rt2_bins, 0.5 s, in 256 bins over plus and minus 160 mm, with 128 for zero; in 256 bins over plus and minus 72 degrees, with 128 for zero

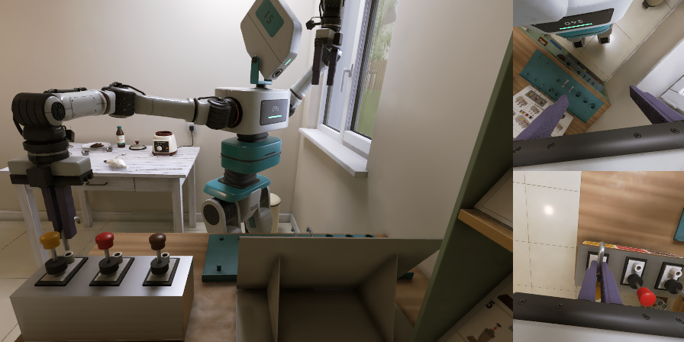R 107 -765 207, 0 0 -100, 78 63 0, 8. L 320 40 546, 0 0 -100, 0 100 0, 128. Base. Camera 720 -933 539, -54 78 -33, 81 59 5

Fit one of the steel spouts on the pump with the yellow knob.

0 127 128 119 128 128 128 254 128 128 128 128 128 128 0 128 128 128
